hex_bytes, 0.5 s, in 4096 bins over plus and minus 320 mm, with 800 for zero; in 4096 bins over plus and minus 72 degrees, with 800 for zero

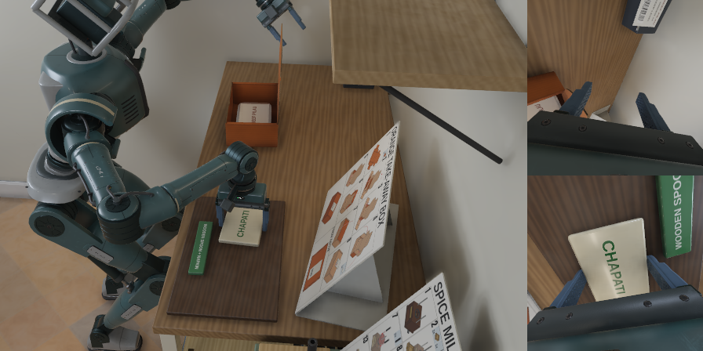R -44 943 959, 0 100 0, -99 0 14, 100. L 102 756 1661, 63 66 -40, 72 -70 -2, 75. Base. Camera 968, 1 63 77, 100 -1 0

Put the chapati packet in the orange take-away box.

7FB80278680080080020E800800800800800800511800800800
